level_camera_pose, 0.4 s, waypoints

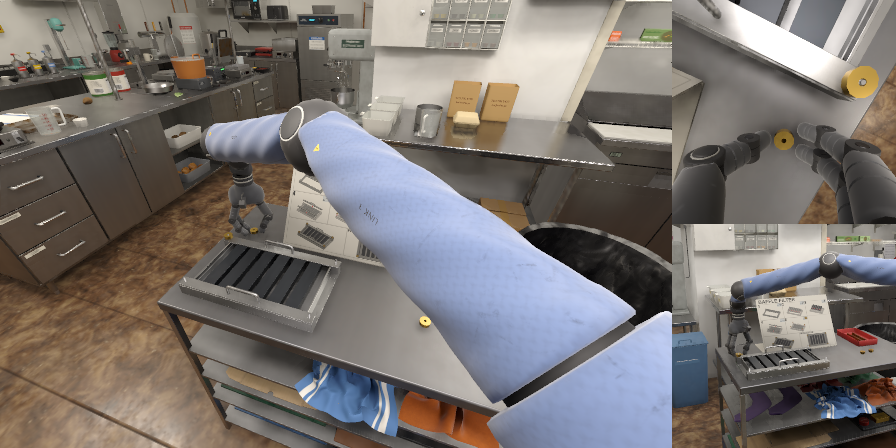R -288 609 824, 0 100 0, -100 0 -4, 32, tips 0 -28 177, 15 26 178, -15 26 178. Head -9 35. Camera 634, 0 58 81, 100 0 0
R428652456500600500400500496032t500500500i500500500m500500500 E500500

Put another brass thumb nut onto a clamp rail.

R428652456500600500400500496023t500505500i500496500m500496500
